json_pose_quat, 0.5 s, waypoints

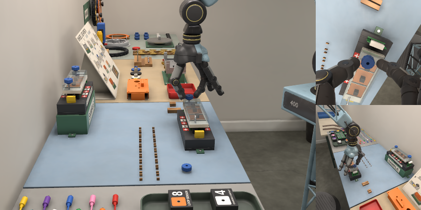R 432 -290 120, 0 0 -100, -100 1 0, 32, tips 0 -29 176, 30 101 174, 0 26 178, -30 106 171. Camera 1043 862 558, -37 -86 -35, -92 39 0
{"arm": {"position": [0.432, -0.290, 0.120], "rotation": [0.001, -0.702, 0.712, -0.001], "gripper": 0.032, "thumb": [0.000, -0.029, 0.176], "index": [0.030, 0.101, 0.174], "middle": [0.000, 0.026, 0.178], "ring": [-0.030, 0.106, 0.171]}}

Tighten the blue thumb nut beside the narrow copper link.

{"arm": {"position": [0.432, -0.290, 0.122], "rotation": [0.001, -0.888, 0.460, -0.001], "index": [0.030, 0.124, 0.157], "middle": [0.000, 0.027, 0.178], "ring": [-0.030, 0.124, 0.157]}}
